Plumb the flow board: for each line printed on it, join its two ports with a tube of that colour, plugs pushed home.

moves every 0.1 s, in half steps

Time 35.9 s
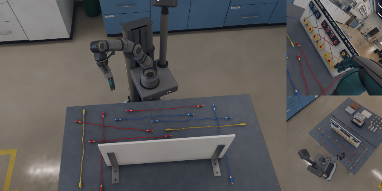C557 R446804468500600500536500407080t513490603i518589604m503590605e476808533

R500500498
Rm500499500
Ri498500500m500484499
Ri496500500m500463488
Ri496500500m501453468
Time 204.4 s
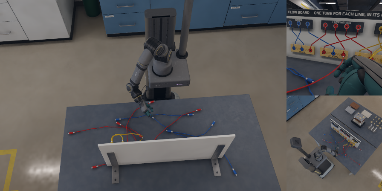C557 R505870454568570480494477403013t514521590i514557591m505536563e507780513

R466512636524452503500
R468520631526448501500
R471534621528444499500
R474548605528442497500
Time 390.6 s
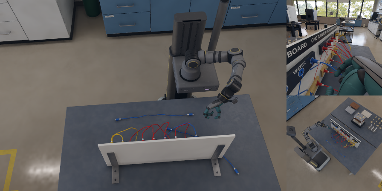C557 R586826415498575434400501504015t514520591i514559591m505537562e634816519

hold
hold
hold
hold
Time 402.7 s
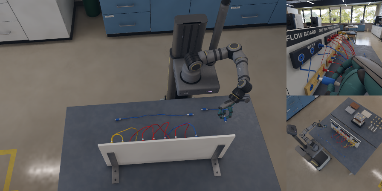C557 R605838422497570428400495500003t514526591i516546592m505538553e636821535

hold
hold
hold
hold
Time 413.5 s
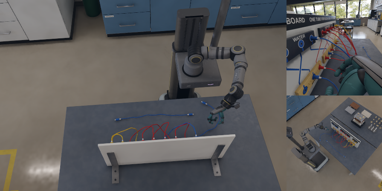C557 R598847421496568426400501506015t514520591i514559591m505536562e644821532

B496558500
B495562499
B495561499
B496557500
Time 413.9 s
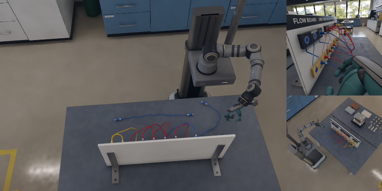C557 R624847425496568426400501506015t514520591i514559591m505536562e669821536

B497549500
B498538500
B498525499
hold
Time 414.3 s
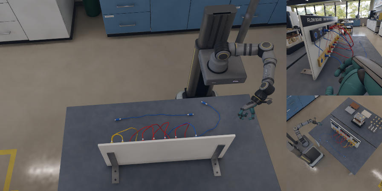C557 R641847427496568426400501506015t514520591i514559591m505536562e686821538

hold
hold
hold
hold
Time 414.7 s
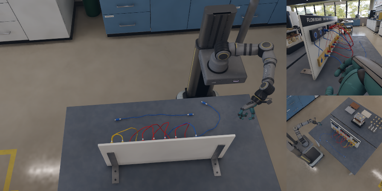C557 R641847427496568426400501506015t514520591i514559591m505536562e686821538

hold
hold
R476492503508490500500
R452486508516480499500
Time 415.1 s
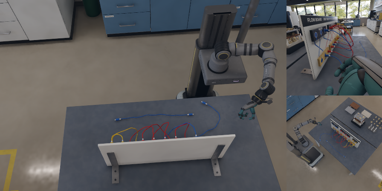C557 R641847427497568427400501505015t514520591i514559591m505536562e686820538

R427478515530468499500i500499501
R411476518540460498500i500500501
R403476518548456498500t500503499i500498499m500500499
R397480518554452494500t500501500i500499500m500501500
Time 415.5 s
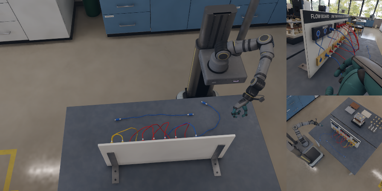C557 R629844430510581442401502487015t514520591i514559592m505536562e678801536

R395482518554450490500m500501500
R393486521551448486500m500500501
R389492525547448480500
R385500529543446474500
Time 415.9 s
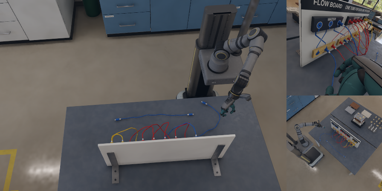C557 R613843434528592472409516463014t514521591i514558592m505537563e656782529

R381512535533442469500
R380522539523440465500
R382538547506438462500e378498449
R384552551492440460500e390514445
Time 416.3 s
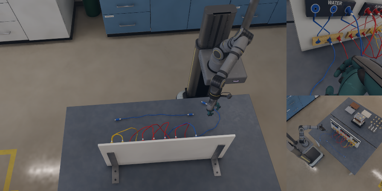C557 R595846441548588499429539441014t514521591i514558592m505537563e634777521

R392566555478442461500
R398574556469444465500
R408580556459446470500
R416584556453448472500
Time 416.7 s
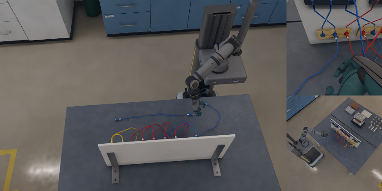C557 R580857450564576507460541418014t514521591i514558592m505537563e617782512

R424586555449450476500
R430588553447452480500
R438588551445454486500
R444588548447456488500
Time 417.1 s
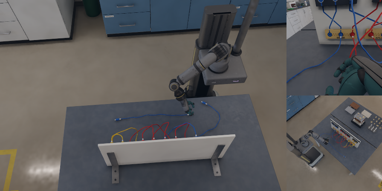C557 R569871458571570506489519402014t514521591i514558592m505537563e598793506

R452584544458462492500
R460576540472472495500e428586493
R473554527486484499500
hold
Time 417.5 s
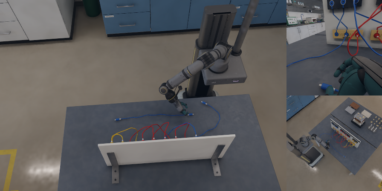C557 R563883464573568505507500400014t514521591i514558592m505537563e585807505

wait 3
R500500500
hold
R502500500
hold
hold
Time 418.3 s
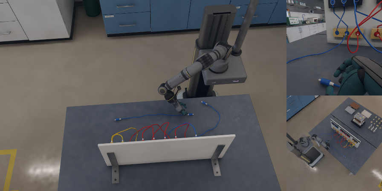C557 R562884465573568506508500400014t514521591i514558592m505537563e584808505

hold
R512506492
R523514483
R533520477
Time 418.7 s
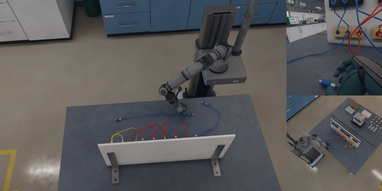C557 R564885464573568506508500400014t514521591i514558592m505537563e585808504

R535524477
R527528483
R516534489
R506532496
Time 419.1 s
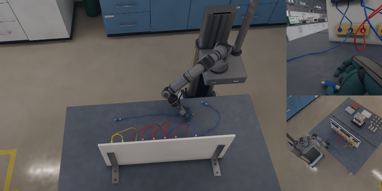C557 R568890461573568506508500400014t514521591i514558592m505537563e586809503

R502528500
hold
hold
hold
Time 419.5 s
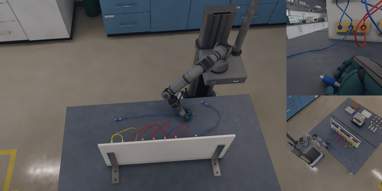C557 R568893461573568506508500400014t514521591i514558592m505537563e585811502

Rt500503500i500497500
Rt500505500i500495500
Ri500495500
Ri501495500
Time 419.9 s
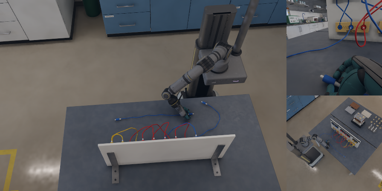C557 R568893461573568506508500400008t514525591i515554592m505536563e585811502

Rt500497500i501495500
Ri501495500
Ri501495500
Ri500495500
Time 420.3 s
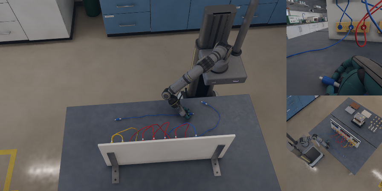C557 R568893461573568506508500400007t514522591i516548592m505536563e585811502

Ri500495500
Ri500495499
Rt500504499i500497498m500500499
Rt501510496i502492494m500500497
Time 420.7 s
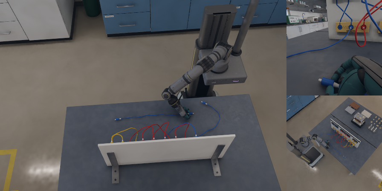C557 R568893461573568506508500400005t514523591i516545592m505536562e585811502

Rt502516493i503488490
Rt502516492i503485490m500500497
R500498498
R500486498t501516492m500500497
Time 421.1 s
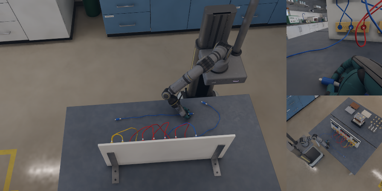C557 R568893461573568506508500400004t515525591i516546592m505537561e585811502

R500468500i503484489
R500444500t502516492
R500430500
R500442500
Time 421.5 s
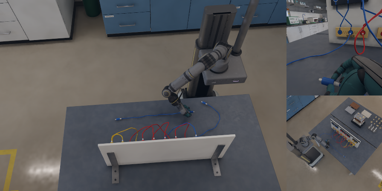C557 R568885461573568505508500400004t515525591i516546592m505538559e587807503

R500464500m500500497
hold
hold
Rm500500498
hold
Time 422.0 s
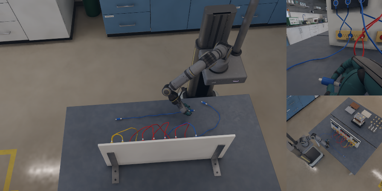C557 R568882461573568506508500400004t515525591i516546593m505538556e588804504

R502496498i504483488m500500498
R506476496502500500500
R512450493504500502500t502517491m500500498e526468503
R520418491508500502500e540450508
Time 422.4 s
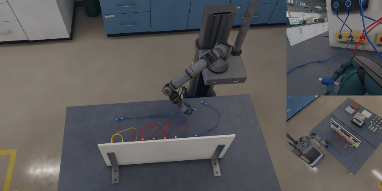C557 R569877460573568506508501400004t514525591i516545593m505538554e589802505

R526394489512500503500
R529374487516504505500
R529362487518508507500
R530354489518512509500
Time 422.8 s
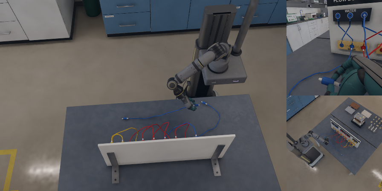C557 R573858459571570510505510401004t514525591i515545593m505538554e598791508

R528350491516516511500
R528350493515518513500
R526350493515518513500
R526350495513518513500
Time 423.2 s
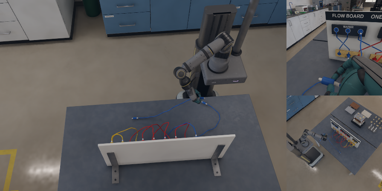C557 R577835457566574510495518402004t514525591i515545593m505538554e608779518

R528348495511518514500
R532350495509518514500
R536350496507516512500
R542352496505516512500
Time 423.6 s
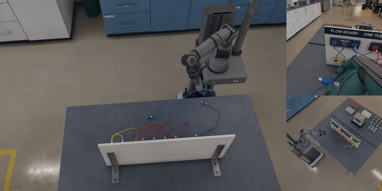C557 R582811457561579508484522404004t514525591i515545593m505538554e614773529

R548354496504516510500
R556358496502516510500
R566362495500518510500
R576368493498518510500
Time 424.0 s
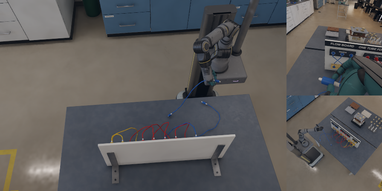C557 R591789456557582504474522406004t514525591i515545593m505538554e617771535

R586374492496518510500
R598384488494518508500
R607396483492518508500
R619414479490520508500
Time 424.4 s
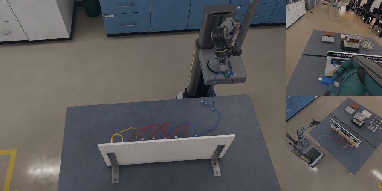C557 R606771454552585496463518409004t514525591i515545593m505538554e619770539

R629430475490520506500
R637450470488520507500
R641464466488520505500
R643478464488518505500
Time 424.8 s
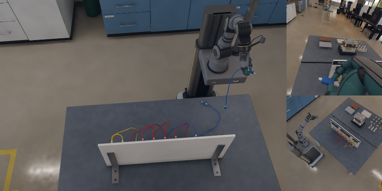C557 R628763449548587485453511413004t514525591i515545593m505538554e622770540

R641488464488518503500
R631498464490516502500
R617502467494514502500
R595504472
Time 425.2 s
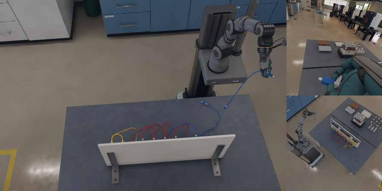C557 R648762443544587477445506417004t514525591i515545593m505538554e627770538

R573502477
R545502484
hold
hold
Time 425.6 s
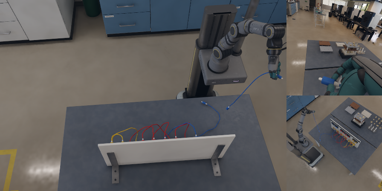C557 R656763441544587477444506417004t514525591i515545593m505538554e631772533

hold
hold
hold
hold
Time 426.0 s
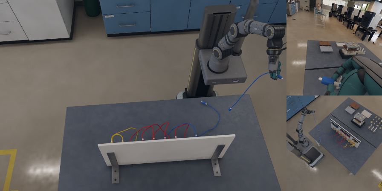C557 R656763441544587477444506417004t514525591i515545593m505538554e631772533

R496500498
hold
hold
R496498498
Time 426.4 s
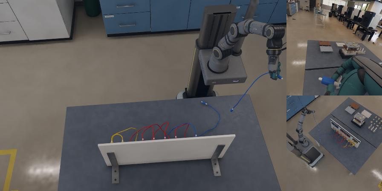C557 R656763441544587477444506417004t514525591i515545593m505538554e631772533

hold
hold
hold
hold
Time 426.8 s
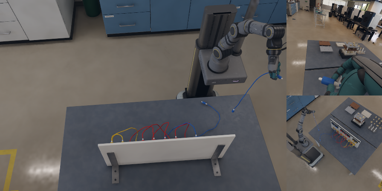C557 R655763441544587477444506417004t514525591i515545593m505538554e631772533

hold
hold
hold
hold
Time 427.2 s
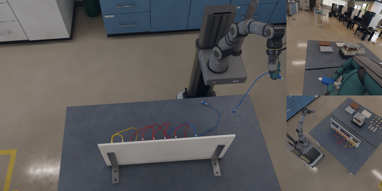C557 R656762441544587477444506417004t514525591i515545593m505538554e631772532

hold
hold
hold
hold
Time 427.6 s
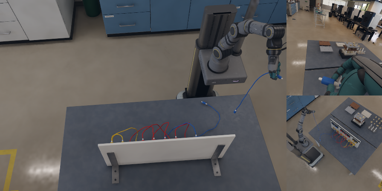C557 R656762441544587477444506417004t514525591i515545593m505538554e631772533

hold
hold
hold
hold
